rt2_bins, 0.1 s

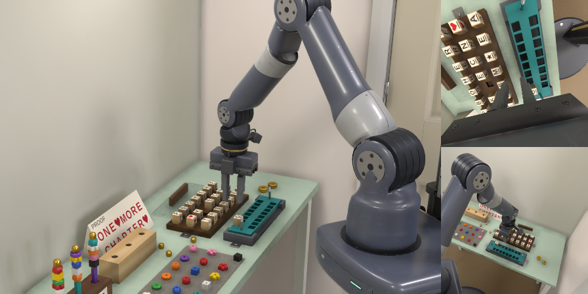R 198 -419 75, 1 0 -100, -67 75 0, 27. Base. Camera 940 1095 836, -40 -85 -35, -91 42 2

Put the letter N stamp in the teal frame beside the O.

0 125 112 127 128 128 128 193 128 128 128
